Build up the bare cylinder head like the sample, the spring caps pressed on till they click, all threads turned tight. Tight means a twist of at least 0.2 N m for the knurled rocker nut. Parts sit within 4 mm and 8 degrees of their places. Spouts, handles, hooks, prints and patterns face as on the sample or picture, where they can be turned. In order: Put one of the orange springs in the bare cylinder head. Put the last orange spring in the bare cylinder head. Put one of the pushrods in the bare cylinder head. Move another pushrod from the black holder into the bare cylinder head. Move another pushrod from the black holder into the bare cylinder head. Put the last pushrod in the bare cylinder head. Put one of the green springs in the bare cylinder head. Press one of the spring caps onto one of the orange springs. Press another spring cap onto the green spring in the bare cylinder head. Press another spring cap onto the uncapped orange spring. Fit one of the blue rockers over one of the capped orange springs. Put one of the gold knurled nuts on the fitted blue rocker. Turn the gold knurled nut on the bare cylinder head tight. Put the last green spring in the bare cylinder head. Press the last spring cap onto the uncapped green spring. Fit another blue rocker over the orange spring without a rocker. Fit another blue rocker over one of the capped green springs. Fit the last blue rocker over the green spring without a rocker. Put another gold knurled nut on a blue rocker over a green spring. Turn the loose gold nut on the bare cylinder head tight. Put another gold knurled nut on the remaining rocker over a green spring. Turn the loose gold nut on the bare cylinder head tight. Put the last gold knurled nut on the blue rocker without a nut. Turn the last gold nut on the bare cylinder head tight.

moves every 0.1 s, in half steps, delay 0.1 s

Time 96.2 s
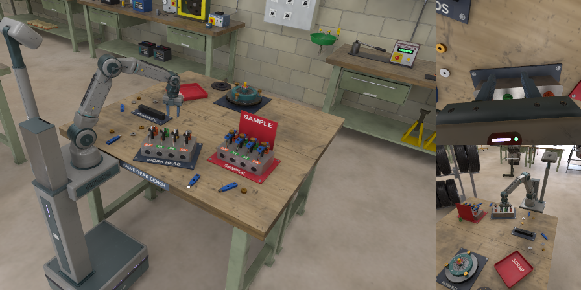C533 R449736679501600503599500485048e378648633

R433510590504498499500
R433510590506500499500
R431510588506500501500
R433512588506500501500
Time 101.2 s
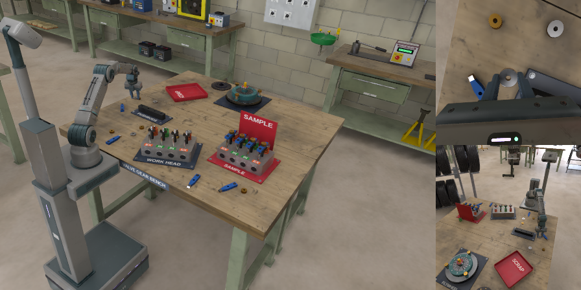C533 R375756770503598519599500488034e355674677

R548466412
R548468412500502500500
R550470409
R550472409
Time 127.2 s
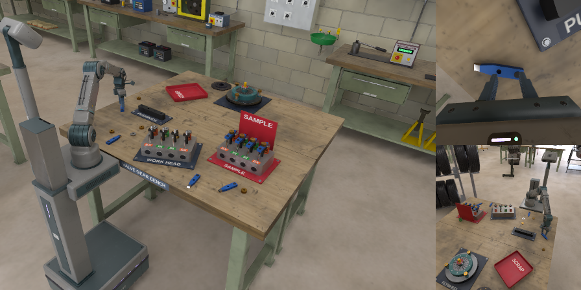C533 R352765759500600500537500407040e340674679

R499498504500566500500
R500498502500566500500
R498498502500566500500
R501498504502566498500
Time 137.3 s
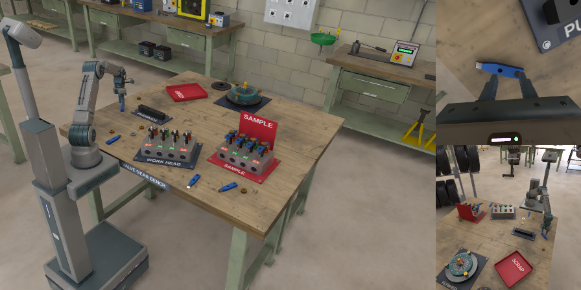C533 R352764759500600500564500423040e343673678

R499500496500430502500
R499498496500432500500
R500500498500432500500
R500500498500430500500
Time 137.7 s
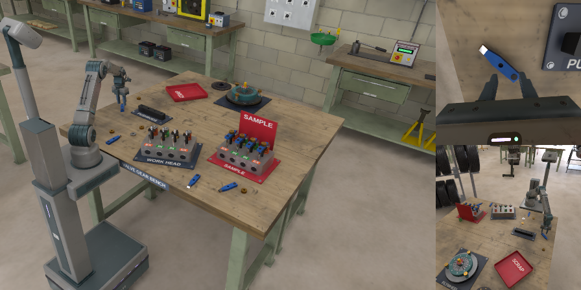C533 R352764759500600500592500460040e346673677

R500502498500430500500
R499502496500434502500
R499504496498442502500
R502502498500464500500
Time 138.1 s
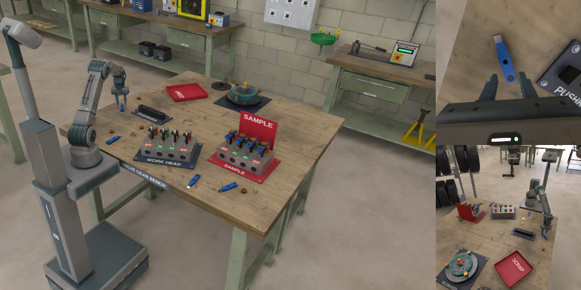C533 R352764758500600500599500511040e350672677

hold
R500498500
hold
R500502500
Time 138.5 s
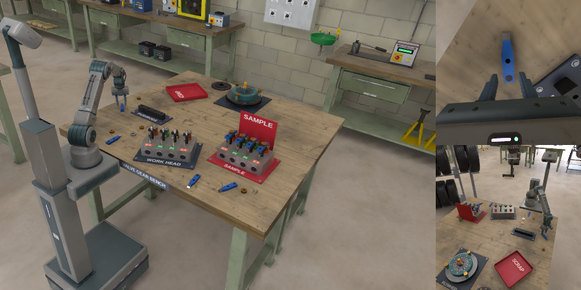C533 R352764758500600500596500526040e351672677

R500512500
R502524500500502500500
R502536502
R502540502
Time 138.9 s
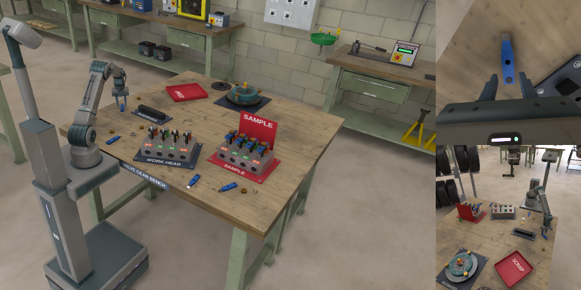C533 R352767758500600500597500526040e351673677

R500534500
R500522500
R500510498
hold
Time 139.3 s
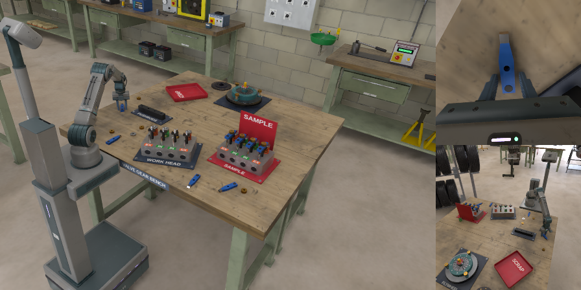C533 R352774758500600500597500525040e351676679

hold
R502502498498500500473
hold
hold
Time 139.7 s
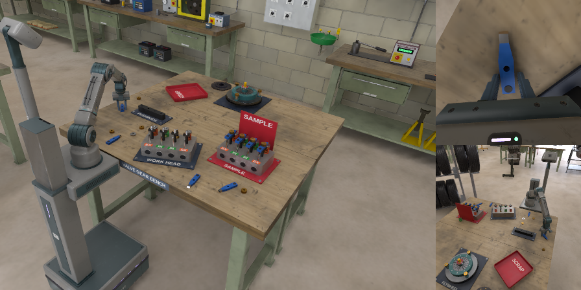C533 R352774758500600500597500525024e352676679

hold
R498492498
R498476498
R506454489500502500500
R517436472
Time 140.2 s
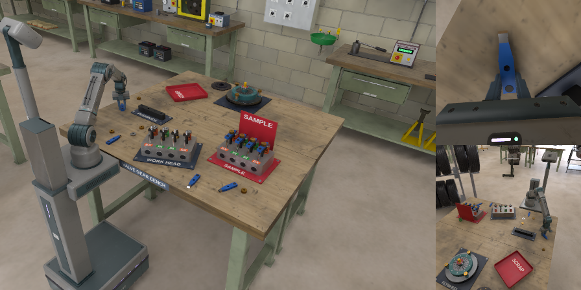C533 R352772758500600500597500525024e351676679

R529430450500504500500
R538434432500508500500
R544442422500508500500
R548448418498508500500
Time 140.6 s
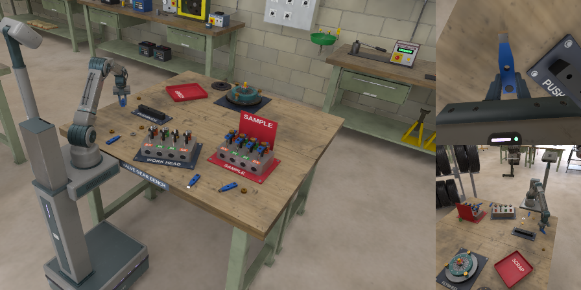C533 R358758748500600500598500522024e353663668

R551454413498508500500
R550458411500508500500
R550460411500508500500
R550462411498508500500
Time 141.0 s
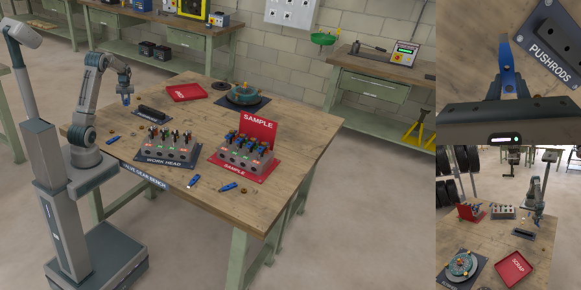C533 R369748730500600501599500516024e356651651

R550464411498508500500
R550466409498510500500
R552468409500510500500
R552470411500508500500
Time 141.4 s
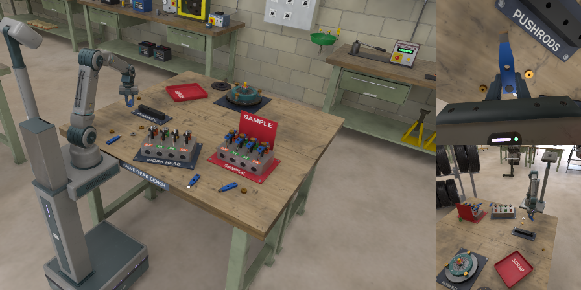C533 R380740710500600500600500509024e356643635

R552472409498508500500
R552472409498508500500
R552474409500508500500
R552476409500508500500
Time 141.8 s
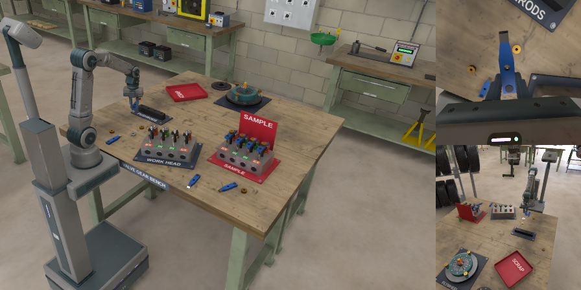C533 R392734690500600500600500503024e353638620

R552478407498510498500
R552478409498510498500
R552478409500508500500
R554482406500508500500
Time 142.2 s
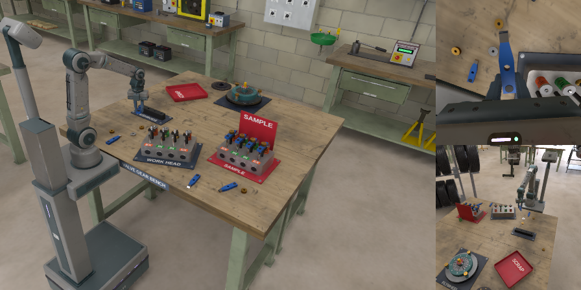C533 R403729670500600500600500496024e349636609

R554484406500510500500
R554486408498510500500
R550490411498508500500
R548496418500508500500
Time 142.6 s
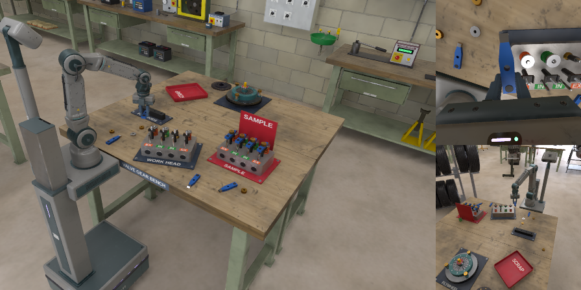C533 R415725649500600500599500489024e347636604

R538502434500506498500
R524512457500504498500
R512520479
R505526493
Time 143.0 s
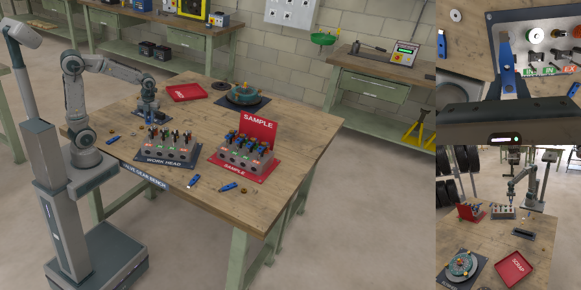C533 R423726635500600500599500485024e348636603

R500522498
hold
R500500500
hold
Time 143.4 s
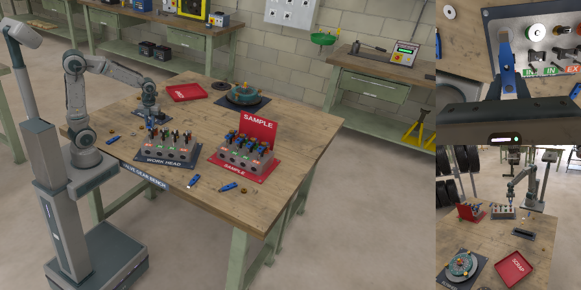C533 R424730634500600500599500484024e349636604

hold
R500506502
R498512502
R498514500
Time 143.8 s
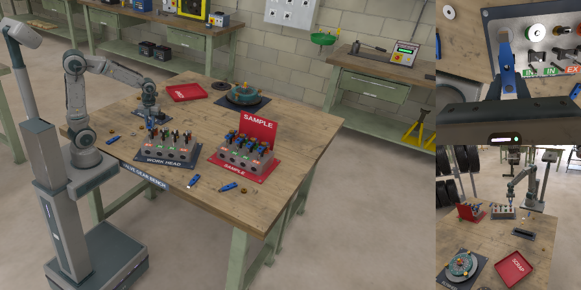C533 R424731634500600500599500484024e350636604

R498512500
R500512500
R500514500
hold
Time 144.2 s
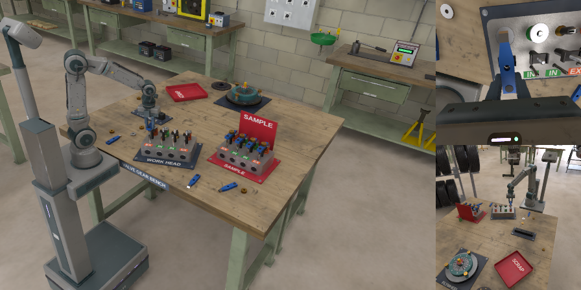C533 R424734634500600500599500484024e351636605

R500502500
hold
hold
R500512500
R500524500
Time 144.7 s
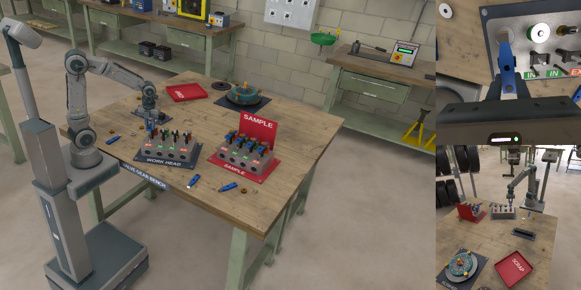C533 R424735634500600500599500484024e351636605

R500522500
R500514500
R500510498
R500508500
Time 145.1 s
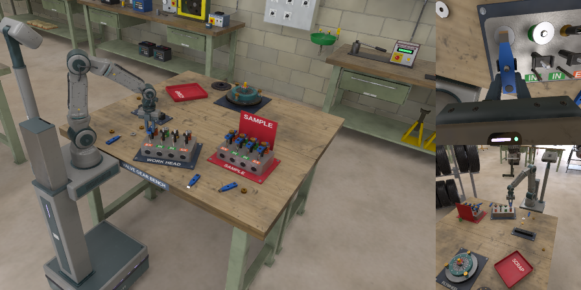C533 R424739634500600500599500484024e353636607

R500504500
hold
hold
R500500500500500500500
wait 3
R500500500500500500511
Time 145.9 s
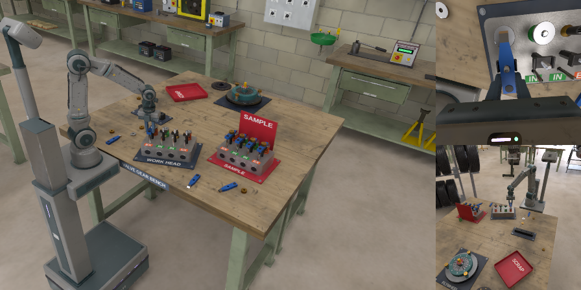C533 R424740634501600501599500484024e353636607

hold
hold
hold
R500494500498500500500
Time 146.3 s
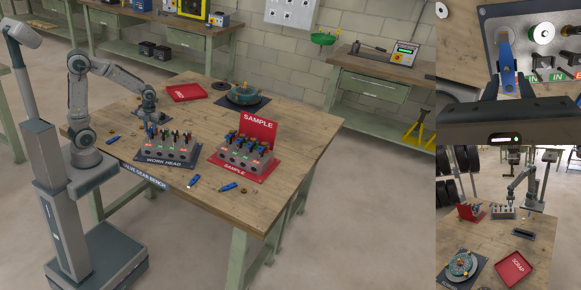C533 R424740634501600501599500484035e353636607

R500478500
R500464500498500500500
R498458500
R496462509
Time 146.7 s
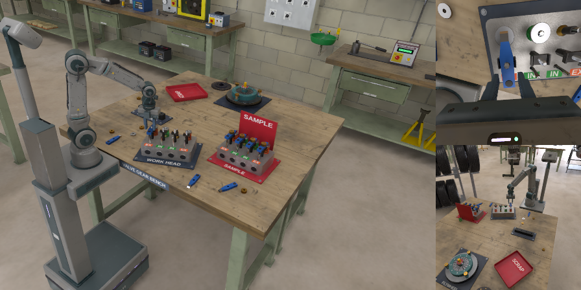C533 R424735634500600500599500484035e351636605

R493472528
R485484552502500502508
R478494579504500499500
R471498597506500499500
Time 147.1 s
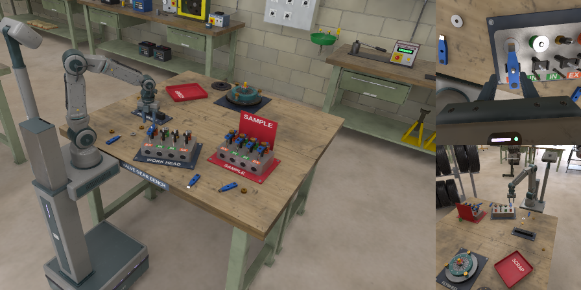C533 R421729642500600501599500484043e349636604

R469502604506500499500
R469506604508500499500
R469508604510500498500
R469508604510500498500
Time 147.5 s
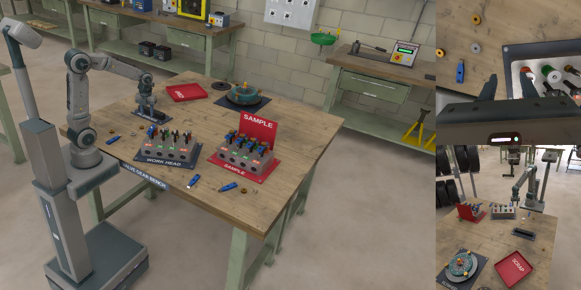C533 R414730665501600506599500484043e351636609

R469508606512498498500
R469512606512498500500
R471512605512500500500
R471512605514500497500
